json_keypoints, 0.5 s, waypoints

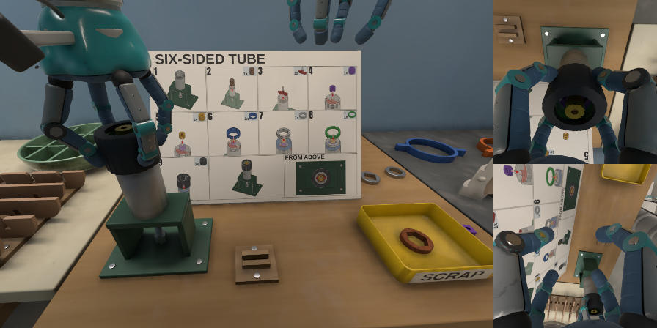R 439 -220 293, -1 0 -100, -66 75 1, 63, tips 0 -38 123, 38 0 123, 0 38 123, -38 0 123. L 400 46 182, 0 0 -100, -55 83 0, 51, tips 0 32 122, 33 0 122, 0 -32 122, -32 0 122. Base. Head -16 32. Camera 162 -25 290, 81 -23 -53, -28 -96 0
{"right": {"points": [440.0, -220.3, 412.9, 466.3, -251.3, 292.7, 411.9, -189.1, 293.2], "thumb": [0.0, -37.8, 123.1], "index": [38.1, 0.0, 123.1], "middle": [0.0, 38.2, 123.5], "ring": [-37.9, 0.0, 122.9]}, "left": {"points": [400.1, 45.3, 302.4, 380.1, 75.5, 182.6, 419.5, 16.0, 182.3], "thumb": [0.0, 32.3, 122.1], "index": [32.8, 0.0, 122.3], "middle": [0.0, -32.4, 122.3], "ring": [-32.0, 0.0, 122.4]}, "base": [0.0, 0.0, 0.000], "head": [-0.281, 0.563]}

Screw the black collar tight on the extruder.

{"right": {"points": [440.9, -220.4, 412.8, 466.5, -251.5, 292.5, 412.5, -189.3, 293.1], "thumb": [0.0, -37.9, 123.0], "index": [38.3, 0.0, 123.1], "middle": [0.0, 38.1, 123.5], "ring": [-38.1, 0.0, 122.9]}, "left": {"points": [400.1, 45.5, 302.4, 385.5, 81.4, 182.5, 414.0, 10.1, 182.3], "thumb": [0.0, 35.7, 122.3], "index": [35.8, 0.0, 122.9], "middle": [0.0, -35.9, 122.7], "ring": [-34.8, 0.0, 122.9]}, "base": [0.0, 0.1, -0.001]}
